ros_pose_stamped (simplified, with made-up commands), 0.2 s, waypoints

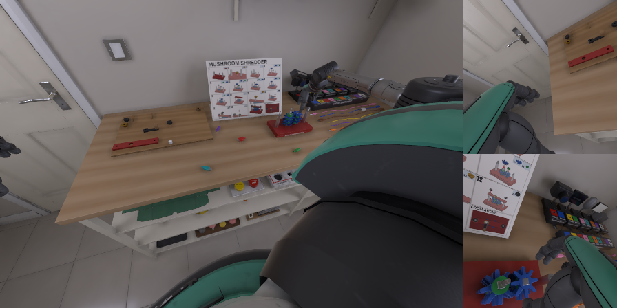R 417 -747 130, 1 2 -100, 57 -82 -1, 63, tips 15 8 124, 24 86 126, 6 86 125, -10 40 66, -21 39 59. L 486 189 279, 0 0 -100, -100 0 0, 96, tips 15 12 123, 21 -106 124, 4 -106 125, -13 -107 122, -28 -104 102. Base. Head -37 46. Camera 79 -49 527, 53 -42 -74, -60 -80 2
right_pose: {position: {x: 0.4174, y: -0.7467, z: 0.1296}, orientation: {x: -0.954, y: -0.301, z: -0.006, w: 0.006}}
right_gripper: {position: 0.0631}
right_thumb: {thumb_x: 0.0146, thumb_y: 0.0077, thumb_z: 0.1242}
right_index: {index_x: 0.0236, index_y: 0.0857, index_z: 0.1257}
right_middle: {middle_x: 0.0060, middle_y: 0.0860, middle_z: 0.1250}
right_ring: {ring_x: -0.0099, ring_y: 0.0404, ring_z: 0.0658}
right_little: {little_x: -0.0210, little_y: 0.0394, little_z: 0.0594}
left_pose: {position: {x: 0.4864, y: 0.1888, z: 0.2790}, orientation: {x: 0.707, y: -0.707, z: 0.000, w: 0.000}}
left_gripper: {position: 0.0960}
left_thumb: {thumb_x: 0.0151, thumb_y: 0.0120, thumb_z: 0.1231}
left_index: {index_x: 0.0211, index_y: -0.1057, index_z: 0.1242}
left_middle: {middle_x: 0.0040, middle_y: -0.1062, middle_z: 0.1253}
left_ring: {ring_x: -0.0125, ring_y: -0.1069, ring_z: 0.1215}
left_little: {little_x: -0.0281, little_y: -0.1044, little_z: 0.1022}
base: {forward: 0.0000, left: 0.0000, turn_left: 0.000}
head: {pan: -0.647, tilt: 0.802}

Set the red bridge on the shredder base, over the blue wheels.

right_pose: {position: {x: 0.4290, y: -0.7303, z: 0.1543}, orientation: {x: -0.955, y: -0.295, z: -0.006, w: 0.006}}
right_gripper: {position: 0.0634}
right_thumb: {thumb_x: 0.0147, thumb_y: 0.0072, thumb_z: 0.1243}
right_index: {index_x: 0.0238, index_y: 0.0862, index_z: 0.1257}
right_middle: {middle_x: 0.0061, middle_y: 0.0862, middle_z: 0.1250}
right_ring: {ring_x: -0.0100, ring_y: 0.0404, ring_z: 0.0654}
right_little: {little_x: -0.0206, little_y: 0.0394, little_z: 0.0595}
left_pose: {position: {x: 0.4863, y: 0.1889, z: 0.2791}, orientation: {x: 0.707, y: -0.707, z: 0.000, w: 0.000}}
base: {forward: -0.0001, left: -0.0001, turn_left: 0.000}
head: {pan: -0.649, tilt: 0.800}
